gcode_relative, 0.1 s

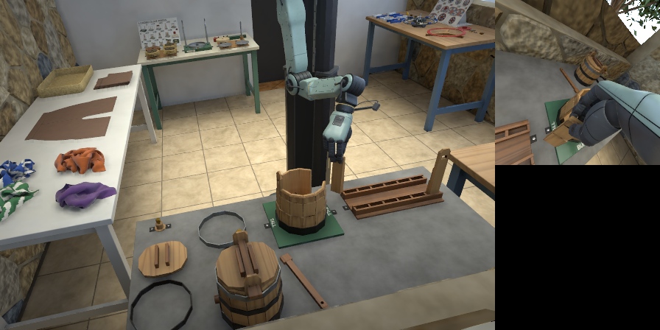R 384 373 230, -1 0 -100, 100 -2 -1, 5, tips 20 42 148, 31 66 150, 10 67 149, -13 51 68. Base. Camera 1407 756 935, -65 -52 -56, -58 81 -8

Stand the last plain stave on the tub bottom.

G91 G1 X15.9 Y-12.8 Z-3.1 A-0.2 B-0.1 C-3.0 S0.0
